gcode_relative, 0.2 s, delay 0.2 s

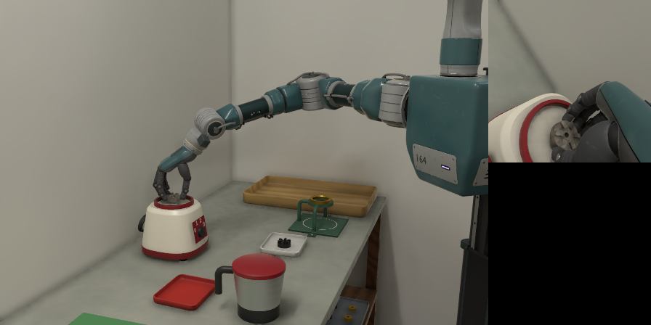R 544 -502 158, -1 -1 -100, 98 -21 -1, 31, tips 16 23 124, 21 70 126, 4 69 125, -13 64 121, -27 66 109. Base. Camera 762 862 579, -29 -93 -23, -96 29 0

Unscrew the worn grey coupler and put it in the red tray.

G91 G1 X-0.1 Y-0.4 Z-0.7 A-0.2 B-0.1 C0.2 S16.2
